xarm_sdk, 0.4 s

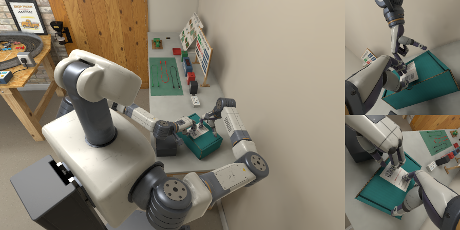R 595 -50 120, -6 -27 -96, 22 94 -28, 96, tips 15 -10 123, 24 105 125, 6 105 125, -10 40 66, -22 39 60. L 526 16 119, 47 -13 -87, -87 11 -49, 18, tips 16 -30 125, 24 -63 125, 6 -63 125, -10 -40 66, -22 -39 59. Base. Camera -76 -330 915, 55 44 -71, 67 -74 5
right.set_servo_cartesian([595.1, -49.5, 120.0, -164.0, 0.0, 167.1])
right.set_gripper_position(850)
right.move_thumb(14.9, -10.3, 123.4)
right.move_index(23.9, 104.6, 124.7)
right.move_middle(6.0, 104.8, 125.3)
right.move_ring(-10.0, 40.0, 65.8)
right.move_little(-21.6, 38.6, 59.6)
left.set_servo_cartesian([526.1, 15.7, 118.6, -150.9, -3.3, -99.1])
left.set_gripper_position(162)
left.move_thumb(15.5, -29.8, 124.5)
left.move_index(23.6, -62.9, 125.2)
left.move_middle(6.0, -63.3, 124.8)
left.move_ring(-9.8, -40.1, 65.7)
left.move_little(-21.8, -39.4, 59.2)
base.move(0.0, 0.0, 0.0)

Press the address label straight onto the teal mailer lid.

right.set_servo_cartesian([596.4, -51.9, 115.3, -163.0, -0.1, 166.7])
right.move_thumb(14.8, -9.9, 123.7)
right.move_index(23.9, 104.6, 124.9)
right.move_middle(4.4, 107.6, 125.5)
right.move_ring(-9.5, 40.9, 66.0)
right.move_little(-21.4, 38.6, 59.6)
left.set_servo_cartesian([546.2, 60.3, 119.3, -148.6, -1.0, -101.7])
left.set_gripper_position(163)
left.move_thumb(15.5, -29.3, 124.3)
left.move_index(23.6, -63.1, 124.7)
left.move_middle(6.0, -63.2, 124.8)
left.move_ring(-9.8, -40.1, 65.8)
left.move_little(-21.6, -39.4, 59.2)
base.move(-0.1, 0.0, 0.0)
